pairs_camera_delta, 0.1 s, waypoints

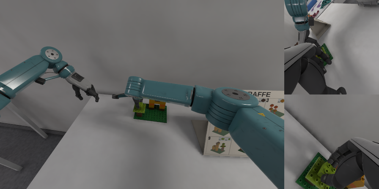R -18 48 614, 3 74 68, 14 -67 73, 25, tips 14 24 124, 20 65 125, 4 65 125. L -258 24 548, 0 74 67, -98 -11 13, 44, tips 15 -7 120, 15 -88 121, 6 -43 74. Base. Head 2 42. Camera 547, 0 -74 -67

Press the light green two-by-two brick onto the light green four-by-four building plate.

R: position x=+1 y=+7 z=+6 rotation rx=+0.0 ry=+0.0 rz=+0.1 grip=-15 thumb thumb_x=+4 thumb_y=+33 thumb_z=-12 index index_x=+0 index_y=-20 index_z=-8 middle middle_x=+1 middle_y=-14 middle_z=-5 | L: position x=+0 y=+0 z=+0 rotation rx=+0.1 ry=-0.3 rz=+0.1 grip=-1 thumb thumb_x=+0 thumb_y=+0 thumb_z=+0 index index_x=+0 index_y=-1 index_z=+0 middle middle_x=+0 middle_y=+0 middle_z=+0 | base forward=+0 left=+0 turn_left=+0.0 | head pan=+0.1 tilt=+0.0
